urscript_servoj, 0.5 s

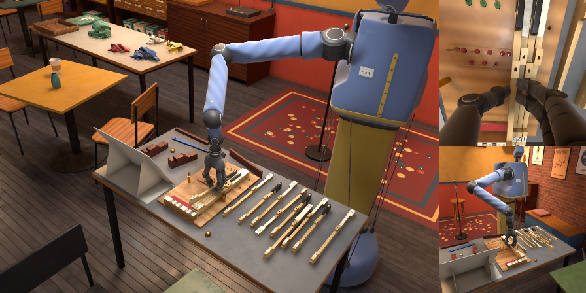R joints 66 72 -89 96 -62 -11 33, 664 -594 76, 10 3 -99, 20 98 4, 6, tips 0 -14 176, 15 15 178, -15 15 178. Torso joints 860. Base. Camera 1999 87 1293, -75 -37 -55, -45 89 2
servoj([1.1448, 1.2516, -1.5581, 1.6801, -1.0885, -0.1918, 0.5778])
rq_move(244)
set_thumb([0.000, -0.014, 0.176])
set_index([0.015, 0.015, 0.178])
set_middle([-0.015, 0.015, 0.178])
set_torso([0.860])
set_base([0.000, 0.000, 0.0000])

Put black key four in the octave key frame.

rq_move(227)
set_thumb([0.000, -0.019, 0.177])
set_index([0.015, 0.021, 0.178])
set_middle([-0.015, 0.021, 0.178])
